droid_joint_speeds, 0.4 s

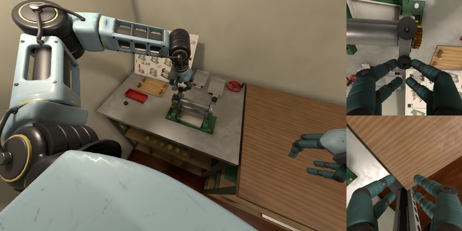R joints 83 73 -68 128 -82 104 -4, 371 -265 214, 0 0 -100, -51 -86 0, 32, tips 19 -24 131, 19 24 131, -19 24 131, -19 -25 131. L joints 118 49 -118 111 -93 71 161, 514 203 180, 32 6 -95, -16 99 0, 20, tips 19 18 131, 19 -18 131, -19 -11 129, -19 11 129. Torso joints 713. Base. Head 29 56. Camera 116 33 561, 49 27 -83, 48 -88 0

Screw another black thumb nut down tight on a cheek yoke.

[0.00, 0.01, 0.00, 0.01, 0.00, 0.00, 0.00, 0.71, 0.000, 0.000, 0.000, 0.000, 0.000, 0.000, 0.000, 0.000, 0.000, 0.000, 0.000, 0.000, -0.21, 0.27, 0.22, -0.12, 0.47, -0.24, -2.42, 0.97, 0.000, -0.019, -0.009, 0.000, 0.025, -0.014, 0.000, 0.018, -0.010, 0.000, -0.018, -0.010, 0.000, 0.000, 0.000, 0.000, 0.00, 0.00]
